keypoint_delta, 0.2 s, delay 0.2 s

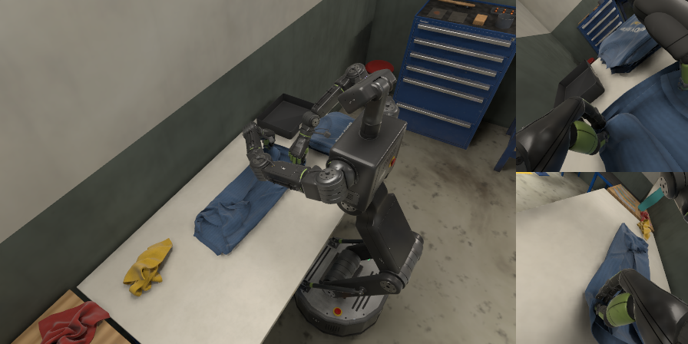R 142 1237 1215, 5 100 5, -62 7 -78, 0, tips 16 42 122, 20 57 125, 4 57 124, -12 53 122, -28 56 110. L -11 1236 1339, 3 100 5, -60 5 -80, 0, tips 16 -42 123, 21 -57 125, 4 -57 125, -12 -52 122, -28 -54 109. Base. Camera 1294, -4 73 69, 100 6 0

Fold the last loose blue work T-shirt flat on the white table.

R498497498499500498505500505t501511496i500492498m500496499r500499500l500499500 L498497498504501505499501498t501489496i500509497m500503499r500500500l500500500 B500500500
